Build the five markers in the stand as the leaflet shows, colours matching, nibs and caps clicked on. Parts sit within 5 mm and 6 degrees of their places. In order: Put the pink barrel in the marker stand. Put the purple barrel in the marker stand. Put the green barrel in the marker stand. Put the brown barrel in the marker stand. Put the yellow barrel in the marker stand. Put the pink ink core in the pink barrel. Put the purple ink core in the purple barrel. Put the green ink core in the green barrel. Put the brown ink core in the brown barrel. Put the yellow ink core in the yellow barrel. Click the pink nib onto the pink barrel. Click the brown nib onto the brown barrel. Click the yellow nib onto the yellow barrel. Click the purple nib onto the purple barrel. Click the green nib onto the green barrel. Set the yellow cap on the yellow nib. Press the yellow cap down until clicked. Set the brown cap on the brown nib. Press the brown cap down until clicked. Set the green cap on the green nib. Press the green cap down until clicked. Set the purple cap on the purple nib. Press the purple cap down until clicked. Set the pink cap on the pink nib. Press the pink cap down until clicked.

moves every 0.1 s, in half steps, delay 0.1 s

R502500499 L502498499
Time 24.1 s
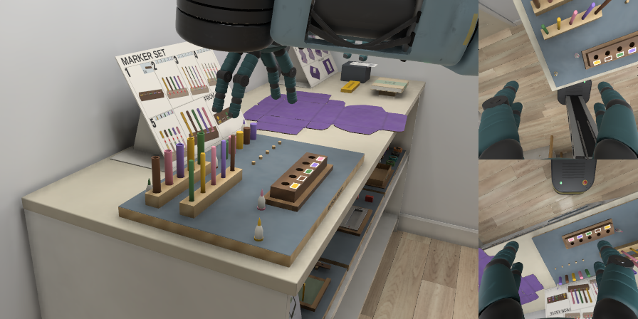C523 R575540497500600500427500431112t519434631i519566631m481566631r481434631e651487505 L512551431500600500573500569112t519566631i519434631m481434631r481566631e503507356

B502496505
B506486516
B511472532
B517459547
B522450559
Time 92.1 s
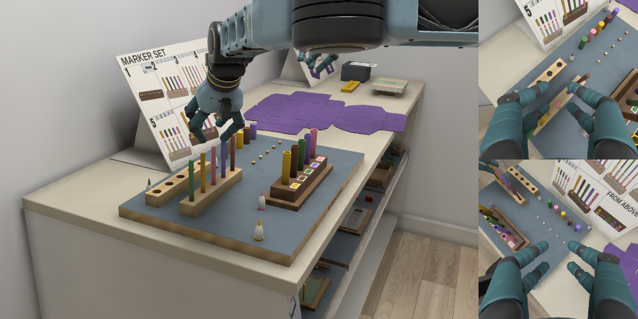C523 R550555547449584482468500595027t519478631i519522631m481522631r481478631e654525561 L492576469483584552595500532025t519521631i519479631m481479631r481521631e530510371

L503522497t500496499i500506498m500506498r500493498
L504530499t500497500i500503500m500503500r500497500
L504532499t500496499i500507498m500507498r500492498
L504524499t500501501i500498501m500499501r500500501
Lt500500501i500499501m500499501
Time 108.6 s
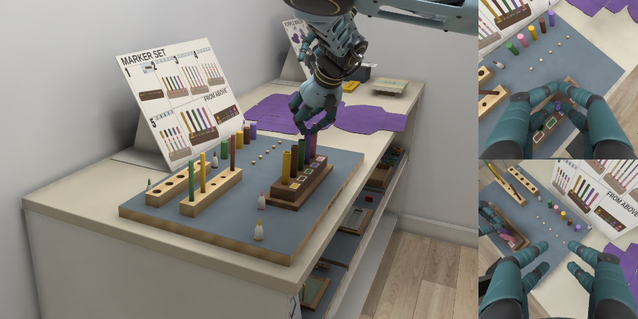C523 R550555547449584482468500595027t519478631i519522631m481522631r481478631e653525561 L543580495483584551595500532000t519507631i519494630m481489631r481511632e530502400

Lt500500499i500502499m500505498r500495498
Lt500504500i500496500m500500499r500500499
Lt500509501i500490501m500495500r500505500
Lt500510501i500489501m500493500r500507500
Lm500493500r500507499
Lm500496500r500504500
hold
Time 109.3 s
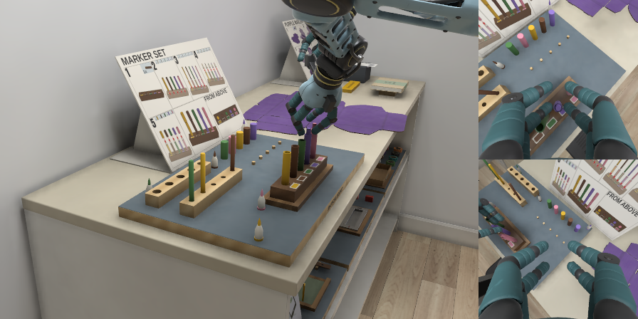C523 R550555547449584482468500595027t519478631i519522631m481522631r481478631e653525561 L543580495483584551595500532019t519518631i519482631m481482631r481518631e530502400

hold
L496488493
L489468488
L470454473
L441452449
L413460428e501474409
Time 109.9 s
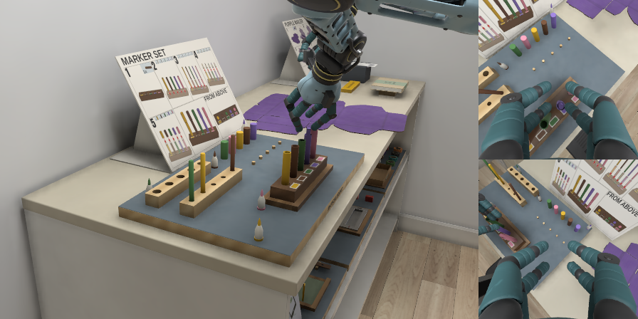C523 R550555547449584482468500595027t519478631i519522631m481522631r481478631e654525561 L540576493483584552595500532019t519518631i519482631m481482631r481518631e530499395

L392470412e504482398
L382478407
L380486405
L380490403
L380494403
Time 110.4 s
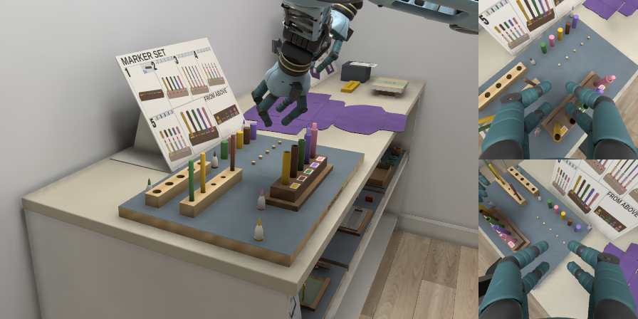C523 R550555547449584482468500595027t519478631i519522631m481522631r481478631e654525561 L517570476483584552595500532020t519518631i519482631m481482631r481518631e531498375

L380498403
L380502403
L382508405
L389512409e511528462
L405520422e507522478
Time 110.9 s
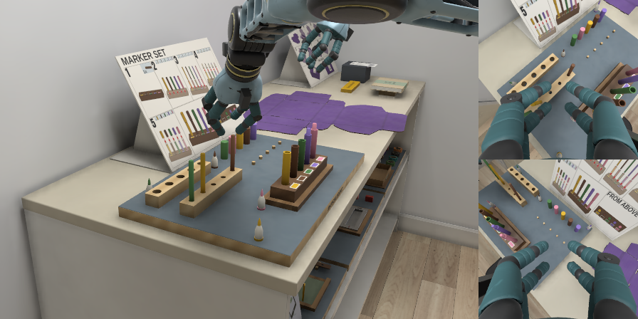C523 R550555547449584482468500595027t519478631i519522631m481522631r481478631e654525561 L496571460483584552595499532020t519518631i519482631m481482631r481518631e534503362

L424526437
L447530456
L471526475
L489516488
hold
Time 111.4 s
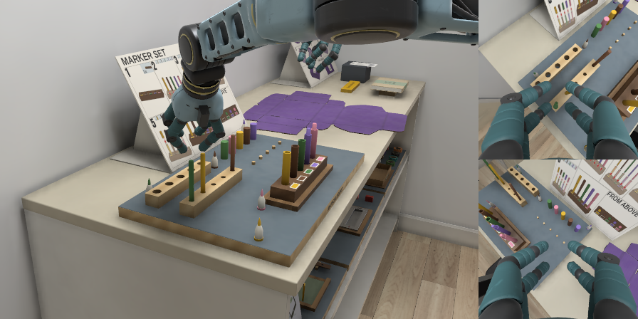C523 R550555547449584482468500595027t519478631i519522631m481522631r481478631e654525561 L483576450483584552595499532020t519518631i519482631m481482631r481518631e534507361

hold
L502500499
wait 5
L504498499
hold
hold
hold
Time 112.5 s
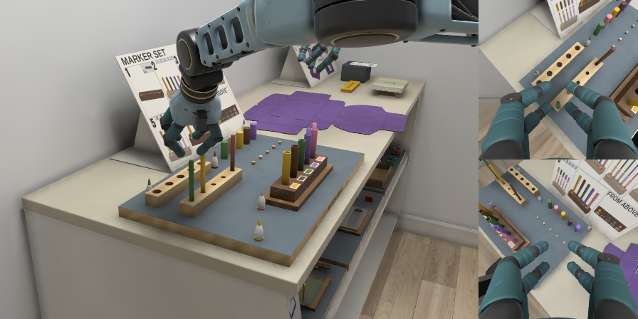C523 R550555547449584482468500595027t519478631i519522631m481522631r481478631e654525561 L483576450483584551595500532020t519518631i519482631m481482631r481518631e534507361

L504510501
L504520501
L504530501
L504530499
hold
L501512498
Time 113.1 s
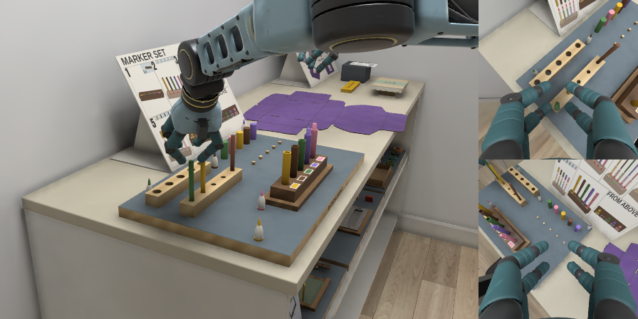C523 R550555547449584482468500595027t519478631i519522631m481522631r481478631e654525561 L483581450483584551595500532020t519518631i519482631m481482631r481518631e533508362

L501504498
hold
hold
Lt500494500i500506500m500505500r500494500
hold
Lt500494500i500506500m500505500r500494500
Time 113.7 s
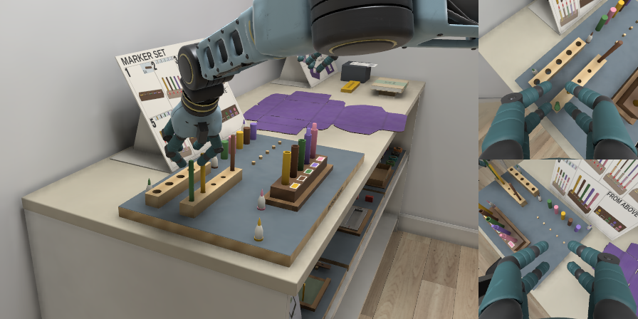C523 R550555547449584482468500595027t519478631i519522631m481522631r481478631e654525561 L483582450483584551595500532012t519514631i519486631m481485631r481515631e533509362

Lt500494500i500506500m500505500r500494500
Lt500494500i500506500m500505500r500494500
Lt500494500i500506500m500505500r500494500
L502494499m500501499r500498499
L502472499t500497498i500505497m500507497r500493496
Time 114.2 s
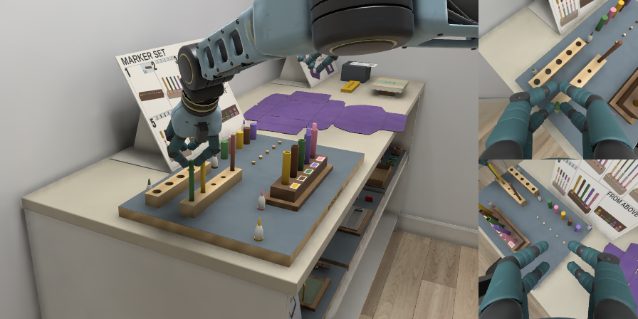C523 R550555547449584482468500595027t519478631i519522631m481522631r481478631e654525561 L483582450483584551595500532000t519507632i519492632m481488632r481510632e533509362

L504446501t500493496i500511494m500513494r500486493
L521418511
L543404524t500499499i500503498m500506498r500495498
L572406539r500495498e509452496
L597416553t500500499i500502498
